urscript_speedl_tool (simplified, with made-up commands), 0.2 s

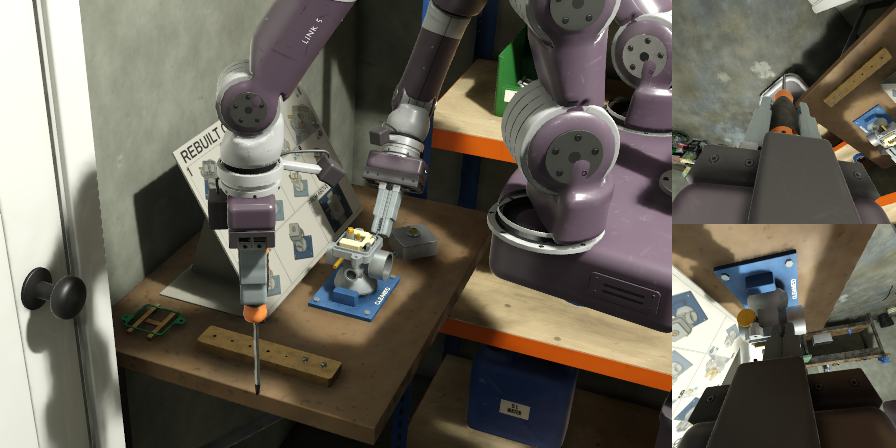R 96 747 1350, -23 78 -58, 92 -1 -38, 4. L -77 572 898, 1 100 0, -8 0 100, 32. Base. Camera 852, 1 48 88, 100 -3 0

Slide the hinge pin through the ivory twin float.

right: speedl(in_tool([-0.007, 0.000, 0.005, 0.00, 0.00, 0.00]), a=5)
right: rq_move(238)
left: speedl(in_tool([0.000, 0.000, 0.000, 0.00, 0.00, 0.00]), a=5)
left: rq_move(192)
set_base([0.000, 0.000, 0.00])
